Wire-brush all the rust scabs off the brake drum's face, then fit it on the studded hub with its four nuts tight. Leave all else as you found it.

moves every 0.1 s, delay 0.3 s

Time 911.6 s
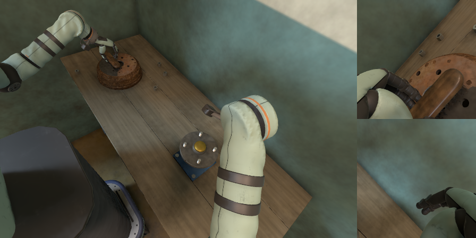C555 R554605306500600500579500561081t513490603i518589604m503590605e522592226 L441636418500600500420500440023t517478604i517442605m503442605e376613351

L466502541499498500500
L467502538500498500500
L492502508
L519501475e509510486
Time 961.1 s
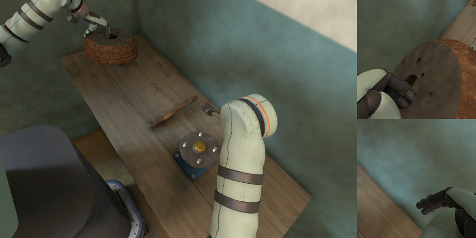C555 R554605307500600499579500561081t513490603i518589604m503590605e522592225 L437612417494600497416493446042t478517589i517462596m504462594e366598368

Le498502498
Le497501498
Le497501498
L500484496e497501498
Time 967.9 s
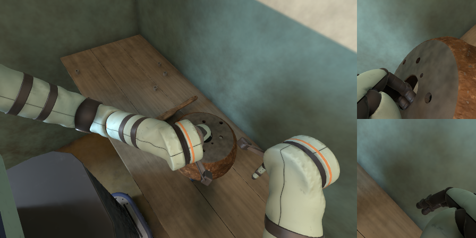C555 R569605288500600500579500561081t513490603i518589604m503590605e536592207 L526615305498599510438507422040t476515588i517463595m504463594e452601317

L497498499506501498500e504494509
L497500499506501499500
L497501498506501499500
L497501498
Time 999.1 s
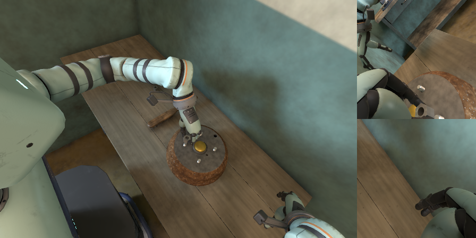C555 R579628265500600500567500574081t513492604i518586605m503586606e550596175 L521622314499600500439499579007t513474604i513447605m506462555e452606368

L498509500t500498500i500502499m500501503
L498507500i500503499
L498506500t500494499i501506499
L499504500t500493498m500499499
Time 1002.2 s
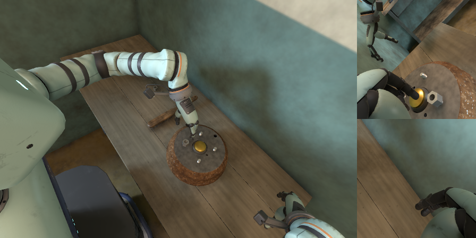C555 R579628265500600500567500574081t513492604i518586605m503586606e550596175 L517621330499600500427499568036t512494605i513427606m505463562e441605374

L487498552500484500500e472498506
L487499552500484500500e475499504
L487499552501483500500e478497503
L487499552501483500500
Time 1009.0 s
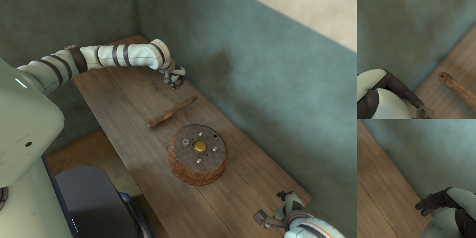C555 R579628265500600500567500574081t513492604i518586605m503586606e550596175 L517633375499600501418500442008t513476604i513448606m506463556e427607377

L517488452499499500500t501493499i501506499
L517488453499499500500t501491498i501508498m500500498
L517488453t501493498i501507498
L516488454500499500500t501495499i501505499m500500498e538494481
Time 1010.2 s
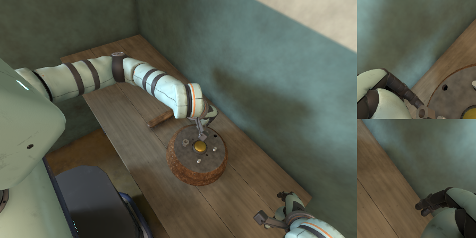C555 R579628265500600500567500574081t513492604i518586605m503586606e550596175 L535622325499600500421499439009t513476604i513447606m506463558e465598361

Lt500497499i500503499
Lt500497499
L498498501t500498499
L497498501m500500501
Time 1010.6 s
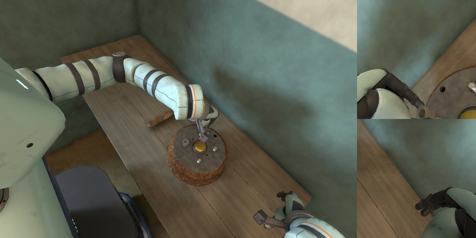C555 R579628265500600500567500574081t513492604i518586605m503586606e550596175 L535622325499600500420499439008t513476605i513448606m506463559e465598361

Li500502500
Lt500496500i500503500
Lt501495499i501504499
Lt501496500
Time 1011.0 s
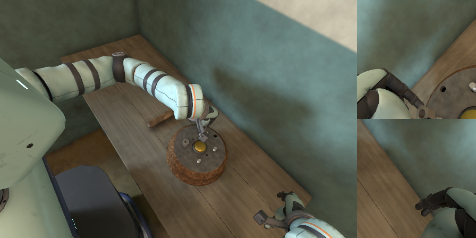C555 R579628265500600500567500574081t513492604i518586605m503586606e550596175 L535622325499600500420499439009t513477604i513448605m506463560e465598361

L499502501t500497499i500503499
L499508501t500498499
L498511500
L498509500t500498500
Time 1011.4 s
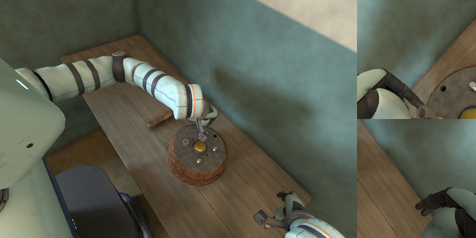C555 R579628265500600500567500574081t513492604i518586605m503586606e550596175 L535622325499600500420499439008t513476605i513448606m506463560e465598361

L498507500
L498507500i500502500
L499505500m500500501
hold
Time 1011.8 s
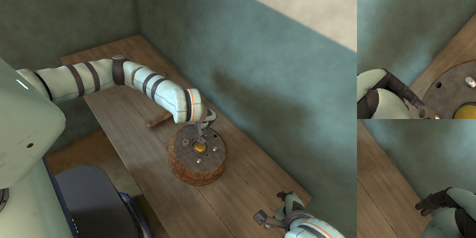C555 R579628265500600500567500574081t513492604i518586605m503586606e550596175 L535627325499600500420499439009t513477605i513448606m506463560e464602361

hold
hold
Lt500499500i500501500
Lt500499500i500499500
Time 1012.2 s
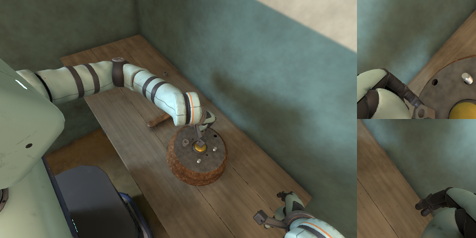C555 R579628265500600500567500574081t513492604i518586605m503586606e550596175 L535629325499600500420499439011t512479605i513448606m506463561e464603361

Lt500501500
Lt500502500i500498500
Lt500503500i500497500
Lt500503500i499497500
Lt500506499i499491499
Lt500503499i500493499m500500501
Lt500500499
Li500499500
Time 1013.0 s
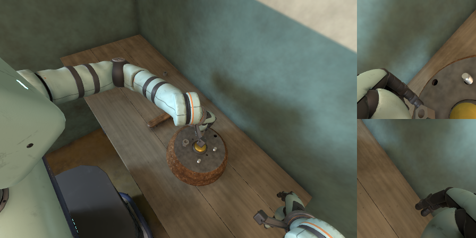C555 R579628265500600500567500574081t513492604i518586605m503586606e550596175 L535629325499600500420499439016t512482605i512444606m506463561e464603361

hold
hold
L498489500t500506500i500494500
L498480502t500512500i500488500
L495481510
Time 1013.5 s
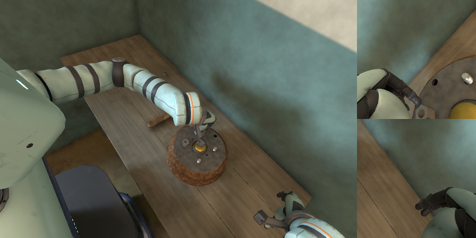C555 R579628265500600500567500574081t513492604i518586605m503586606e550596175 L535629325499600500420499439019t512482604i512439605m506463562e464603361

L491488520e488499510
L487496533e478508515
L483504543e469512518
L481507548e465513518
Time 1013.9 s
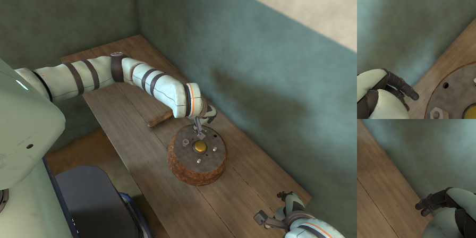C555 R579628265500600500567500574081t513492604i518586605m503586606e550596175 L534622330499600500420499439035t512493604i512428605m506463562e462599364

L481507548
L482508548
L482507548
L482508548
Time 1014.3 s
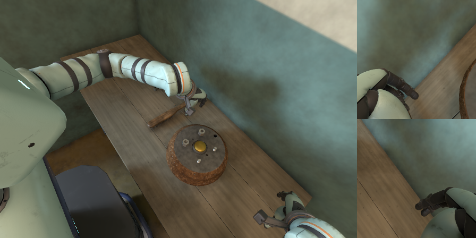C555 R579628265500600500567500574081t513492604i518586605m503586606e550596175 L526626353499600500420499440037t512494604i512427605m506463562e447604372

L482508548
L482508548
L482507547
L482507547
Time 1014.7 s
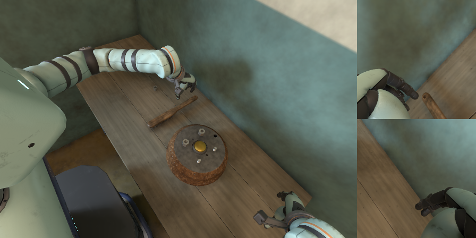C555 R579628265500600500567500574081t513492604i518586605m503586606e550596175 L519630374499600500420499440037t512494604i512427605m506463562e432606377

L482508547501500499500
L482508547
L482507548
L482507548500500500500
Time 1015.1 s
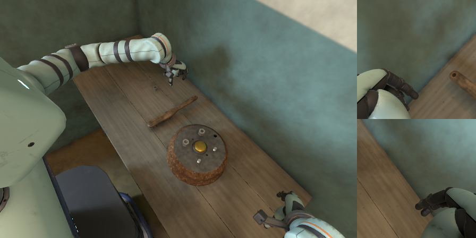C555 R579628265500600500567500574081t513492604i518586605m503586606e550596175 L512634395500600500420500440037t512494604i512427605m506463562e421606379

L482508546
L483506543
L485505538
L490503528
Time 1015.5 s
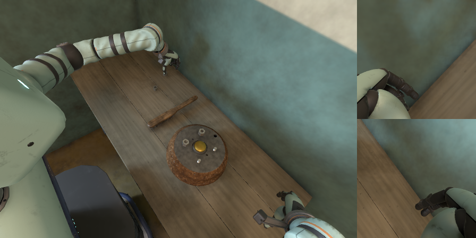C555 R579628265500600500567500574081t513492604i518586605m503586606e550596175 L506637414499600499420499440037t512494604i512427605m506463562e417605379

L493502517
L496500508
hold
hold
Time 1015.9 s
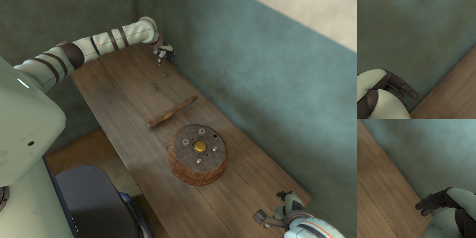C555 R579628265500600500567500574081t513492604i518586605m503586606e550596175 L501639428500600499420499440037t512494604i512427605m506463562e418605379

hold
hold
hold
L501499498
hold
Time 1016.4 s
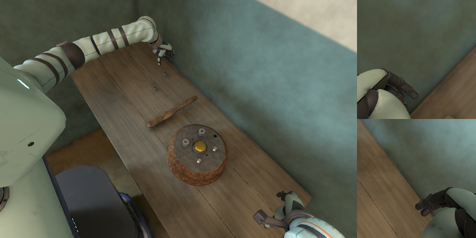C555 R579628265500600500567500574081t513492604i518586605m503586606e550596175 L501640428499600500420499440037t512494604i512427605m506463562e418605379

hold
hold
L499505498t500493500i500506500
L498513498t500487500i500511500
L498520499t500487500i500512500
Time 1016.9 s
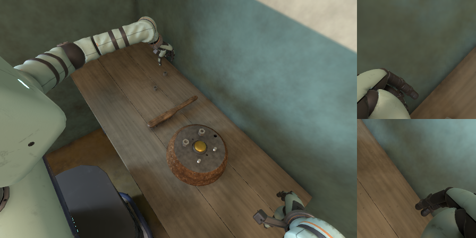C555 R579628265500600500567500574081t513492604i518586605m503586606e550596175 L501640428499600500420499440037t512494604i512427605m506463562e418605379

L499523499t500489500i500512500
L499523499t500491500i500506500
L499520499i500506500
L499515499t500498500i500505500
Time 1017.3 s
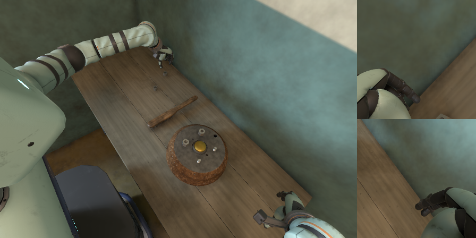C555 R579628265500600500567500574081t513492604i518586605m503586606e550596175 L501647428499600500420499440019t512482604i512438605m506463562e418609378

L499511499t500502500i500502500
L499506499t501493498i502509497
Lt502484495i503517494m500500497
Lt502478493i503520492
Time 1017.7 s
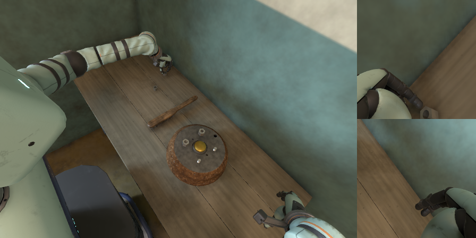C555 R579628265500600500567500574081t513492604i518586605m503586606e550596175 L501656428499600500420499440009t512476604i513446606m506463562e419612377

Lt503477492i504522491
Lt502478492i504520492m500500497
Lt502481493i504518493
Lt502485495i503514495m500500497
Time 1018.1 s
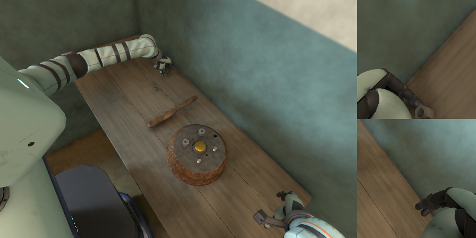C555 R579628265500600500567500574081t513492604i518586605m503586606e550596175 L501657428499600500420499440006t513474604i513449605m506463559e419612377

Lt501489496i501511496
L499496499t502492498i498509497m500500498
L499488499t502492498i499507497m500500498
L500478498t502493498i501506498m500500498
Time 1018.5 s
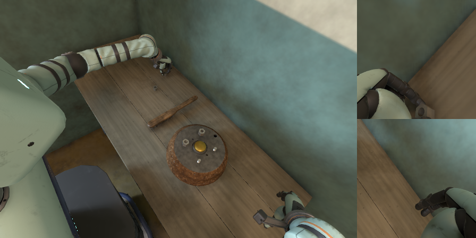C555 R579628265500600500567500574081t513492604i518586605m503586606e550596175 L501657428499600500420499440006t512474604i516448605m506463556e419612377

L502471492t501493498i501505498
L505467484t501492498i501507498m500499499
L509463475t501488496i502512496
L513461467t501484495i502516495
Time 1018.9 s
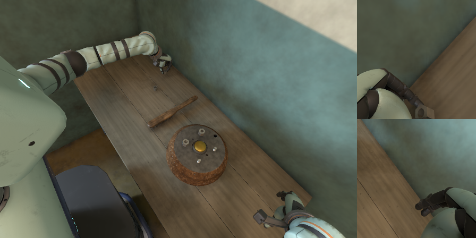C555 R579628265500600500567500574081t513492604i518586605m503586606e550596175 L502649426500600500420500440007t513475604i513448605m506463554e418609378

L514462464i502516494
L514461463t502483495i503516494
L514462462t502485496i503514495
L515465460t501487496i502513496
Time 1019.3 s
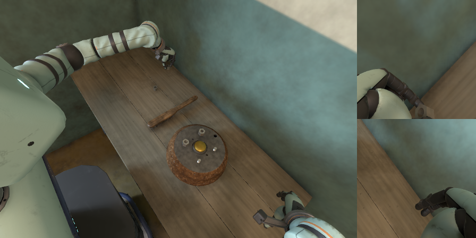C555 R579628265500600500567500574081t513492604i518586605m503586606e550596175 L506635415500600500420500440007t513474604i513448605m506462553e418604380

L517470457t501489497i501511497
L518476455t501491497i501509497
L518483453t501494498i501507498
L519490451t500496499i500505498
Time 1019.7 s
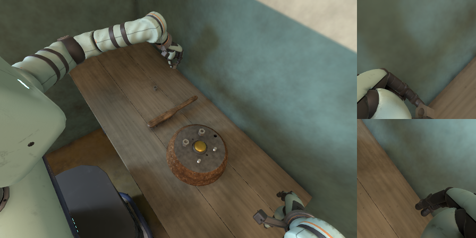C555 R579628265500600500567500574081t513492604i518586605m503586606e550596175 L512620398500600500420500440007t513474604i513448605m506462553e424598381

L519495450t501496499i500504499m499501501
L519498450i500505499e533501491
L519499450t501492498i501507498e534501488
L519499450i501508498e535498487
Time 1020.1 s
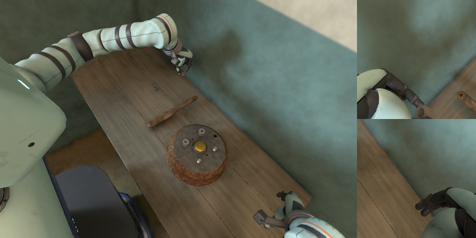C555 R579628265500600500567500574081t513492604i518586605m503586606e550596175 L520614377499600500420500440008t513475604i513448605m506462553e435595379

L519499450t500492498m500499499e536497485
L518501450t500493498i501507498e536498482
L518503450
L518505451t500494499i501506499m500500501
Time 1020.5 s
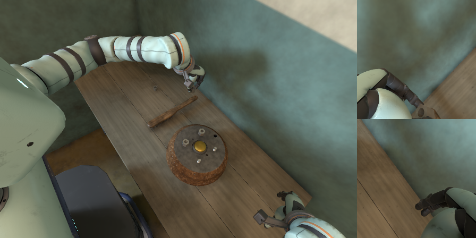C555 R579628265500600500567500574081t513492604i518586605m503586606e550596175 L529615355499600500420500440007t513475604i513448605m505463554e450594373

L518507451t500495499i501505499
L518508452500499500500m500501502
L517509455t500497499i500504498
L514508459499500500500i500503499m500501502e525505471
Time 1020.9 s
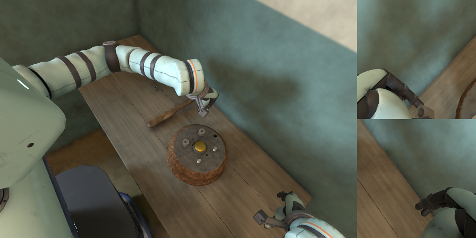C555 R579628265500600500567500574081t513492604i518586605m503586606e550596175 L537617333499600500420499440008t513475604i513447606m505462553e465593363

L510505470t500498499m500500503
L506502482t500495499i501505499
L501500491t501491498i502510497m500499500
Lt501490498i502511497m500500498
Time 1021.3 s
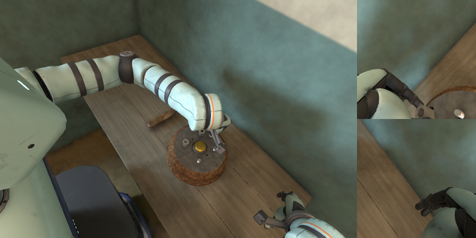C555 R579628265500600500567500574081t513492604i518586605m503586606e550596175 L544621314498600500421499439008t513475604i513447605m505463556e476593351

Li501510497
Lt501492498i501508498m500500498
Lt500493498i500506498m500499498
Lt500495499i500505499m500499499
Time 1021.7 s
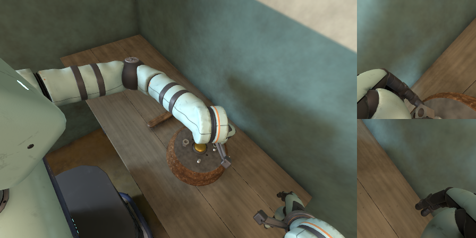C555 R579628265500600500567500574081t513492604i518586605m503586606e550596175 L546622310499600500421499439007t513475604i513448605m505463555e477593349

L498498501t500497499i500504499m500500501
Li500503499m500501502
L498498501t500498499i500503499m500501503
Lt500498500i500502500m500500503
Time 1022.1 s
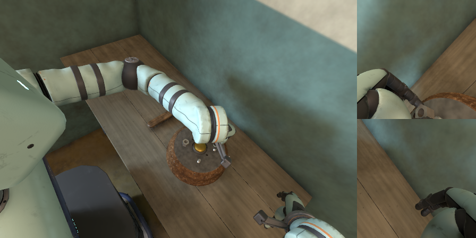C555 R579628265500600500567500574081t513492604i518586605m503586606e550596175 L546622311499600500421499439008t513475604i513447606m505462554e477593350

Lt500496499i500504499m500500503
Lt500494499i501507498m500500501
L498502500t500495499i501505498m500500499
L498508500t500496499i500503499m500500499
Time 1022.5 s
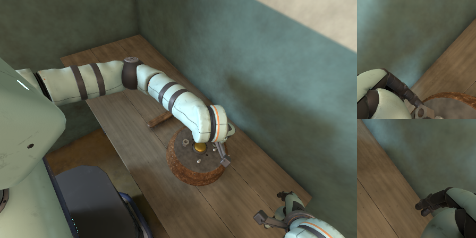C555 R579628265500600500567500574081t513492604i518586605m503586606e550596175 L546622311499600500421499439008t513476604i513447606m505463557e476593350

L498510500t500497499
L498509499t501494499i501505499
L499507499i501507498m500500499
L499506500t501493498m500500498
